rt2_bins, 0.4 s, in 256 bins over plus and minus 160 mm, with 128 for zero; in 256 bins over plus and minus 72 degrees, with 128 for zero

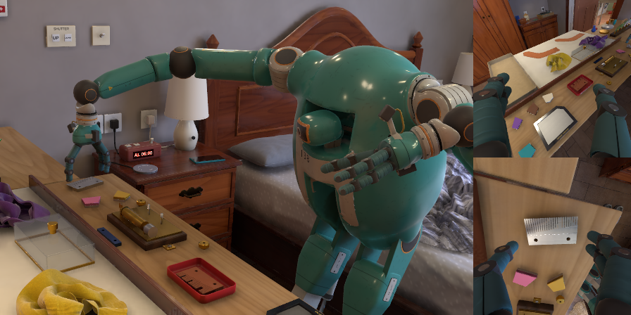R 513 -559 47, 1 1 -100, -97 -26 -1, 108, tips 0 -63 145, 12 62 146, -12 62 147. L 445 309 307, 76 -50 -41, -61 -78 -17, 126, tips 0 75 145, 12 -74 147, -12 -74 147. Base. Camera 1176 919 630, -61 -73 -31, -78 62 7

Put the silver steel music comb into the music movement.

0 127 131 105 128 128 127 36 128 128 128 128 128 128 128 128 128 128 128 128 128 128 128 0 128 128 128 128 128 128 128 128 128 128 128 128
